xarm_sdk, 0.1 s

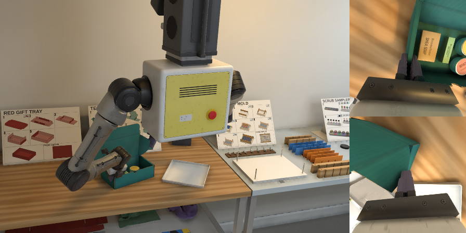R 490 -71 142, -11 44 -89, 60 -69 -42, 0. L 375 183 58, 49 10 -87, 20 -98 0, 9. Base. Camera -1192 662 985, 83 -43 -34, -44 -90 5
right.set_servo_cartesian([489.8, -70.7, 141.5, -154.9, -10.8, 35.9])
right.set_gripper_position(0)
left.set_servo_cartesian([374.7, 182.9, 58.4, -179.9, -30.0, 11.3])
left.set_gripper_position(83)
base.move(0.0, 0.0, 0.0)

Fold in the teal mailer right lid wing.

right.set_servo_cartesian([477.7, -53.6, 140.4, -156.8, -16.5, 29.4])
right.set_gripper_position(4)
left.set_servo_cartesian([375.0, 182.2, 58.6, -180.1, -29.9, 11.7])
left.set_gripper_position(54)
base.move(0.1, 0.0, 0.0)
